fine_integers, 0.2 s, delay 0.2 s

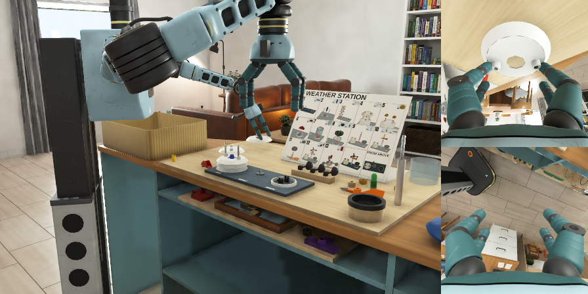R 372 -384 1189, -1 0 -100, 83 -57 -1, 91, tips 18 -53 131, 19 53 131, -19 54 131, -19 -54 131. L 573 473 945, 43 -2 -90, 8 100 1, 71, tips 18 46 131, 19 -42 131, -19 -53 131, -19 53 131. Base. Camera 153 -1169 1292, 14 96 -23, 99 -15 -2
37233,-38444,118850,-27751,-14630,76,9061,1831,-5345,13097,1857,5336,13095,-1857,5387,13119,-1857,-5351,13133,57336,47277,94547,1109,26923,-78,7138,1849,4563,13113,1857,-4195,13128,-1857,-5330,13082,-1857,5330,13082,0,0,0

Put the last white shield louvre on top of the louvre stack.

37218,-38422,118863,-27750,-14630,69,9087,1828,-5347,13093,1857,5368,13090,-1857,5369,13120,-1857,-5330,13135,52750,34766,98396,12269,24313,-2782,5644,1849,3643,13149,1857,-2579,13007,-1857,-5305,13069,-1857,5304,13070,5,0,-2
